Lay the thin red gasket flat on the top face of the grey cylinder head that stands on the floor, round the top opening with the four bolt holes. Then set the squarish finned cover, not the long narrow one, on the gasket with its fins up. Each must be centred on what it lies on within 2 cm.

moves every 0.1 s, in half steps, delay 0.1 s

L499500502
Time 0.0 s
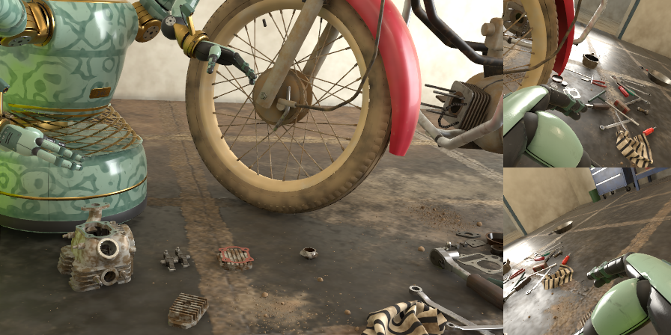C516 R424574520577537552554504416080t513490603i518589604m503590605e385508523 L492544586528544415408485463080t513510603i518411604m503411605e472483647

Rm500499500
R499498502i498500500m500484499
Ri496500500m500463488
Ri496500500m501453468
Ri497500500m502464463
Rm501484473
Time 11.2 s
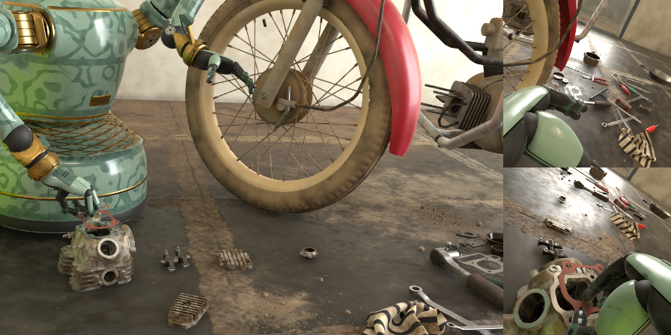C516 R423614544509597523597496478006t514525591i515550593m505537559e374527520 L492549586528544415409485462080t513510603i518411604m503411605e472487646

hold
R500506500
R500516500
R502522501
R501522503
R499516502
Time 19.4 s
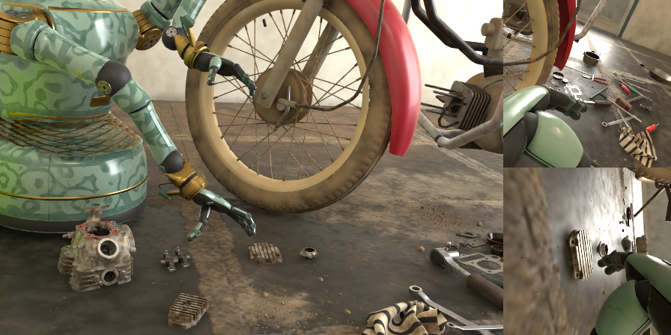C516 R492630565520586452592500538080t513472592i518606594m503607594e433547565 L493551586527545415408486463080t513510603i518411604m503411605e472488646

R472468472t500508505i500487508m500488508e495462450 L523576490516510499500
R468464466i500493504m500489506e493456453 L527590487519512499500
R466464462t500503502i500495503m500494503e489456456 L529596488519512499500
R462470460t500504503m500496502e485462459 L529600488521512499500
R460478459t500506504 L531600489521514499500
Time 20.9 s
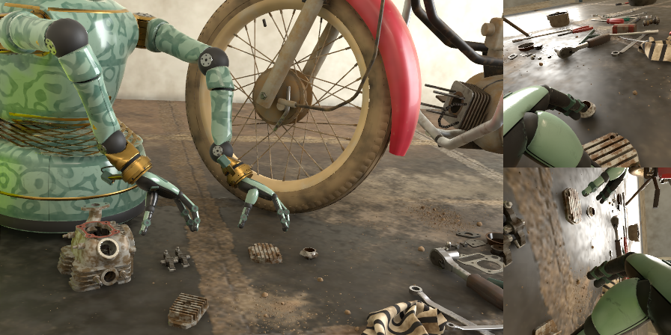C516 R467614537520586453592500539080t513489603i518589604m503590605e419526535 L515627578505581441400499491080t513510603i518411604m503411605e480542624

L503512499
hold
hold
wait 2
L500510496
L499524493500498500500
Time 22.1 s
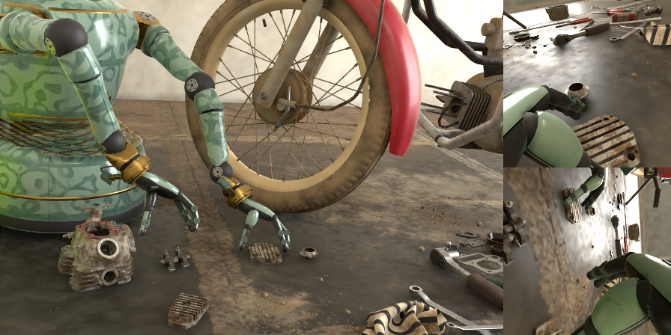C516 R467614537520586452592500538080t513489603i518589604m503590605e419526535 L516638576506581442401500489080t513510603i518411604m503411605e472558624

hold
L497500501
hold
Lt500496501i500504501m500504500
Lt500488501i500512501m500512500
Lt500489501i500513501m500512500
Lt500489500i500510500m499513500
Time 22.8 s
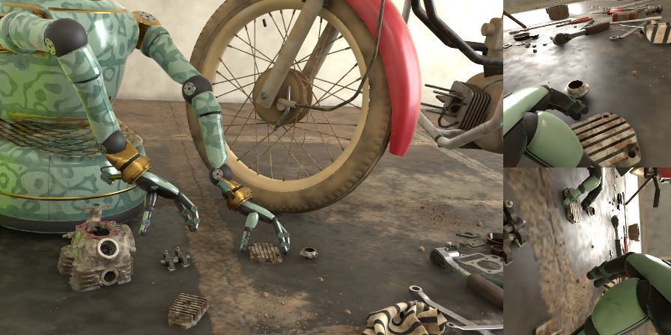C516 R467614537520586452592500538080t513489603i518589604m503590605e419526535 L516639576506581442401500489078t513506604i518417606m504414605e471560624

Lt500500501i500498500m499499500
Lt500496501i500500501m499499501
Lt500489501i500505501m500500501
Lt500486501i500508501m500502501
Lt501486500i500509500m500505500
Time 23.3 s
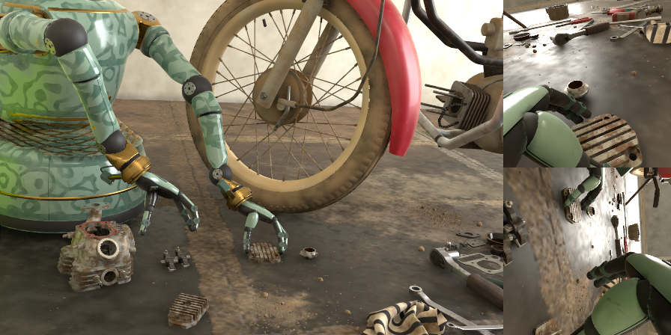C516 R467614537520586452592500538080t513489603i518589604m503590605e419526535 L516638576506581442401500489064t513498606i518422606m504420605e471560624

hold
Li499509500
Lm499505500
Lt501486499
hold
L497492501
L495482502
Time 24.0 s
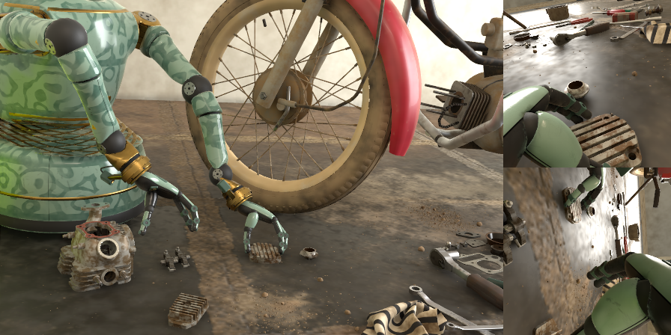C516 R467614537520586452592500538080t513489603i518589604m503590605e419526535 L516638576507581442401500489062t513496605i518423606m504421605e471560624

L492474503t500486500i499510500m500508500
L491472500t500486499m501511499
L493480501
Lm501510499
hold
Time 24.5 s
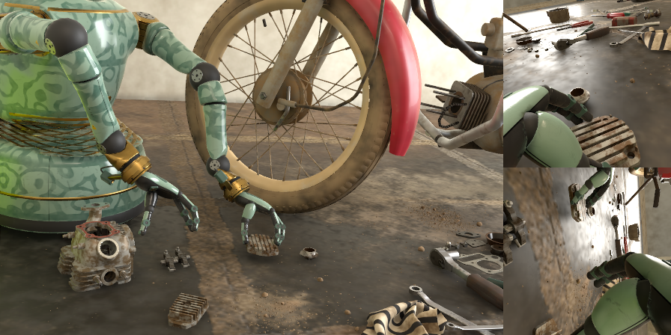C516 R467614537520586452592500538080t513489603i518589604m503590605e419526535 L514633577506581442401500489058t513495605i517427606m503421605e475552623

L500498500
L498498499
L491498500498498499500
L480498499499494497500
L463498497499490497500
L447498497497486496500
L438498497497482494500
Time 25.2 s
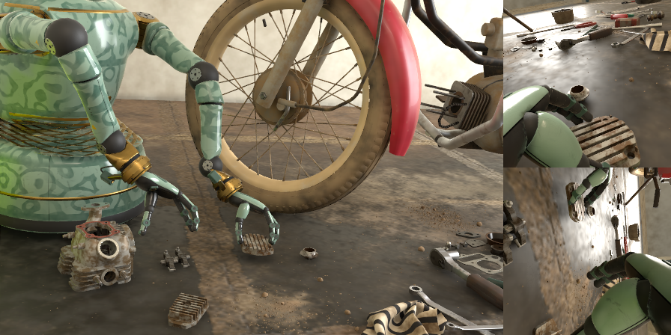C516 R467614537520586452592500538080t513489603i518589604m503590605e419526535 L510633576510581441401501485058t513495605i517427606m503421605e474551621

L437498496498482495500
L440500494497484496500
L445504494497486496500
L454510497499492497500t499485499i500507500
L469514500498496499500
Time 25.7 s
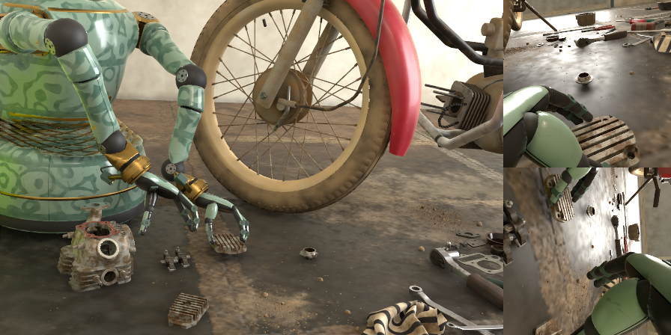C516 R467614537520586452592500538080t513489603i518589604m503590605e419526535 L494633575523578442405505469058t513495605i517427606m503421605e467553615

L482516500
L489516499
L496510500e495518509
L500504500e501514512
L502502501
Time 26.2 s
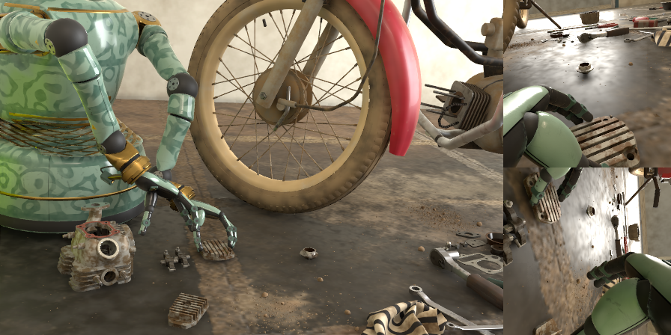C516 R467614537520586452592500538080t513489603i518589604m503590605e419526535 L489637574524578442406506468058t512495605i517428606m504421605e463558615

hold
hold
hold
L500500500t500492500i500503500m500504500
Lt501500500i500499500m500501500
L499496502t500502500i500498500m500499500
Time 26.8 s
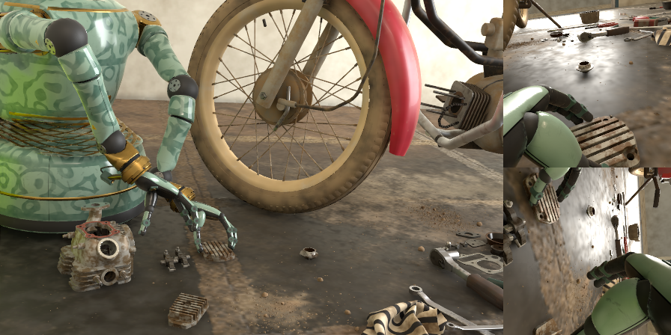C516 R467614537520586452592500538080t513489603i518589604m503590605e419526535 L489638574524578442406505468058t512495605i517428606m503421605e463559616

L499488502t500503500i500497500m500497500
L501478503t500503500i500496500m500496500
L506470505t500509500i500491500m500492500
R504502509 L516456517t500512499i500488499m500492500
R511506522 L527444530t501510498i500490498
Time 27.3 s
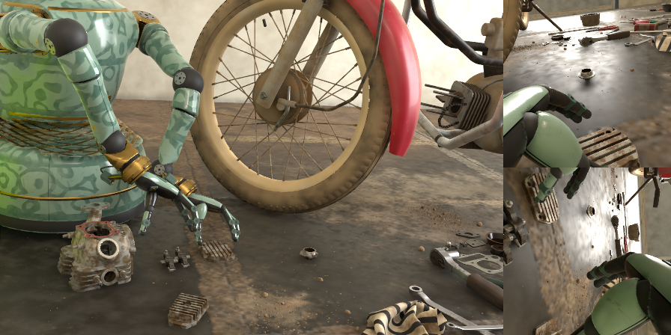C516 R467614537520586452592500538080t513489603i518589604m503590605e419526535 L490632575524578442406506468074t512503605i518419606m503414605e466555615

R524512542500502500500 L541434542
R534516560e540522541 L550430551i500498499
R538520574497502501500e544532554 L555434560
R541522578 L558440562501500498500
R543522578498502499500 L557446559
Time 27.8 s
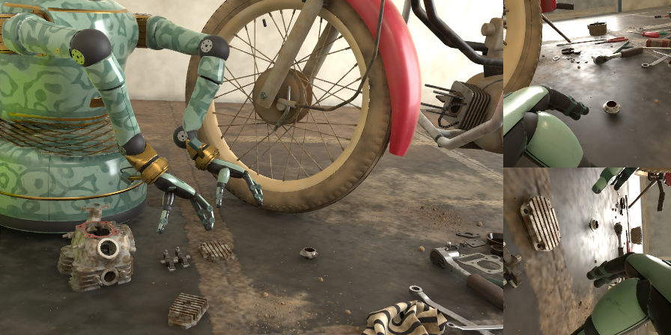C516 R475619552518585451593501537080t513489603i518589604m503590605e427530545 L503614589524578442406505468080t513510603i517415605m503410605e480535622

R543522578 L552452556
R541526573501502498500e515548553 L538466540
R537528564e500558534 L522480523
R529530549e497558532 L510490512
R523528534e494552529
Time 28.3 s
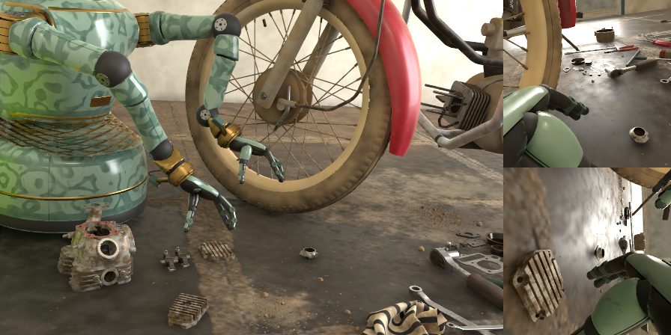C516 R486626571518585450594501535080t513489603i518589604m503590605e434542561 L513604600524578442406506468080t513510603i517415605m503410605e486523634

R515520523e493540519
R509512514e494526512
R503506506e496514507
hold
hold
